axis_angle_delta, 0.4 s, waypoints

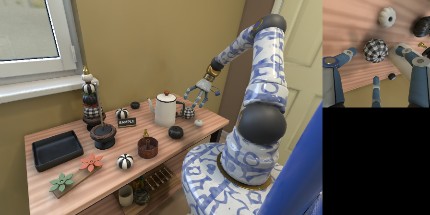R 477 -240 853, 16 41 -90, 31 84 44, 101, tips 0 -59 147, 50 29 147, -51 29 147. Base. Camera -49 442 1258, 68 -56 -47, -62 -78 4

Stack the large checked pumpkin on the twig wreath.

position: 1.0 2.1 -4.7; gripper: 10.2; thumb: 0.0 0.0 0.0; index: 0.0 0.0 0.0; middle: 0.0 0.0 0.0
base: 0.0 0.0 0.0
